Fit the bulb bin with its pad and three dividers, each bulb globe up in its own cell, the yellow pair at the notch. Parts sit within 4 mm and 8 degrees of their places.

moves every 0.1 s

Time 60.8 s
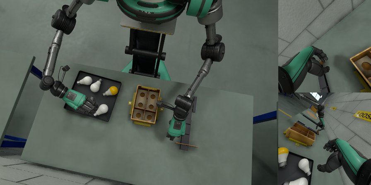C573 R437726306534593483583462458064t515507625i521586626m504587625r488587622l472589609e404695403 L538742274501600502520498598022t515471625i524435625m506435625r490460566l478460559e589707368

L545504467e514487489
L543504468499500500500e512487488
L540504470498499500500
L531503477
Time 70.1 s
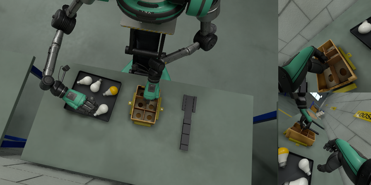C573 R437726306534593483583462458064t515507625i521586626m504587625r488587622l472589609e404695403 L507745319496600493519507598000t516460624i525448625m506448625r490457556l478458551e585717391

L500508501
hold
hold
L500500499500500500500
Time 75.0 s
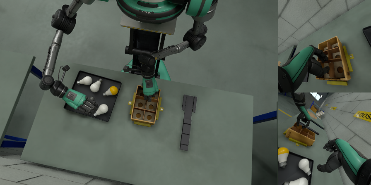C573 R437726306534593483583462458064t515507625i521586626m504587625r488587622l472589609e404695403 L506742324500600498485502599020t515471624i523437625m506436624r490460566l478461560e572720394

L501515501i500497501m500498502e504500500
L500514501i500496501m500497502
L500513500i500498501
L500513499m500491504
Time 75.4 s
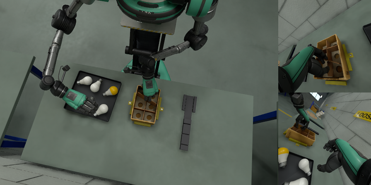C573 R437726306534593483583462458064t515507625i521586626m504587625r488587622l472589609e404695403 L506745324500600498485502599020t515472624i524432626m506442622r490460566l478461560e573720394

L500514499m501488505
L500513500i500502500m501485506
Li500503499m501483506
Lm502482506
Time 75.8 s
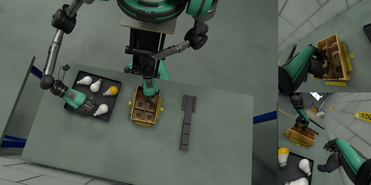C573 R437726306534593483583462458064t515507625i521586626m504587625r488587622l472589609e404695403 L506746324500600496484504599020t515472624i524432626m505443622r490460566l478461560e574720394

Li500504499m502480507
Lm502479507
Li499504499m502477507
L499513499i499505499m502476507
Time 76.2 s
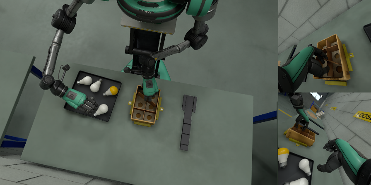C573 R437726306534593483583462458064t515507625i521586626m504587625r488587622l472589609e404695403 L506746324500600496484504599020t515471624i525432626m506442622r490460566l478461560e574720394

L499515498m503475507
L499517498i499506499m503474507
L500519499m503473508
L499520499i498508498m503475506
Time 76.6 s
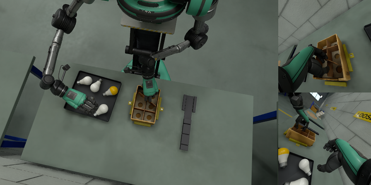C573 R437726306534593483583462458064t515507625i521586626m504587625r488587622l472589609e404695403 L507746324500600495484505599022t515471624i525431626m506438624r490460566l478461560e574720395

L499520499i498509498m503474506
Li497509498m503473506
Li497510498
Lm504472506
L499519499506501500500i498511497
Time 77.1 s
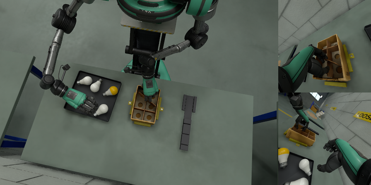C573 R437726307534593483583462458064t515507625i521586626m504587625r488587622l472589609e404695403 L506746324500600494483506598022t515472624i524431626m506438624r490460566l478461560e574720395

L499517499506500500500i498512497m504471506
L498514499506498500500i498513497m505471506
L498511498506494500500m505471506e494500493
L497508498506491500500i497514496m505471505e494499487
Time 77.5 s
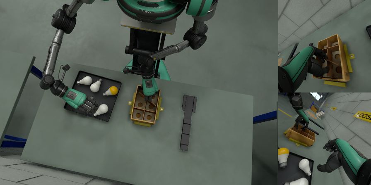C573 R437726306534593483583462458064t515507625i521586626m504587625r488587622l472589609e404695403 L506746324500600495477505597023t515472624i525431626m506437625r490460566l478461560e572720394

L497506497505490500500i497515496e491499489
L497504497504490500500i496516496m504472504
L497503497503491501500
L498501497502493501500i496517495
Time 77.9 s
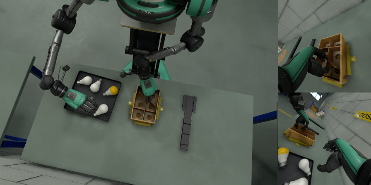C573 R437726306534593483583462458064t515507625i521586626m504587625r488587622l472589609e404695403 L505746324501600498462502593025t515472624i524431626m506434627r490460566l478461560e567720391

L499499497i497518495
L499497497502499500500i497519494
L499495498m505479501
L499493499m505481501
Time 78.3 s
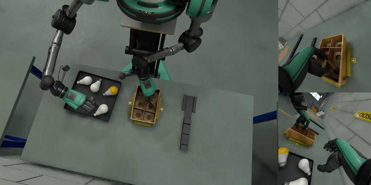C573 R437726306534593483583462458064t515507625i521586626m504587625r488587622l472589609e404695403 L505744324501600499458501591027t515472624i524432626m506428628r490460566l478461560e565720391

L499493499i497520493m505484501
L499494500m505487501
L499496500i496520493m504488501
Li496520493m504489501
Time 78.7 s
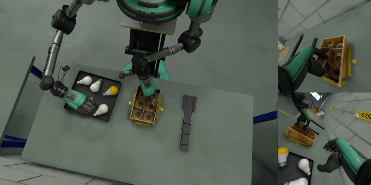C573 R437726306534593483583462458064t515507625i521586626m504587625r488587622l472589609e404695403 L505742324501600499458501591027t515472624i525432626m507427627r490460566l478461560e565720390

Li496521492m503491501
Lm503492501
Lm503492501
Lm503493501
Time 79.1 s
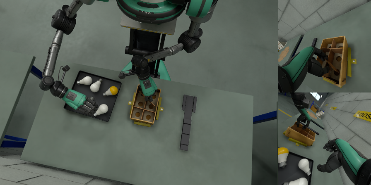C573 R437726305534593483583462458064t515507625i521586626m504587625r488587622l472589609e404695403 L505742323501600499459501591025t515472624i525434625m507430626r490460566l478461560e564720390

Lm503493502
Li496519493m503494502
hold
Lm502493502
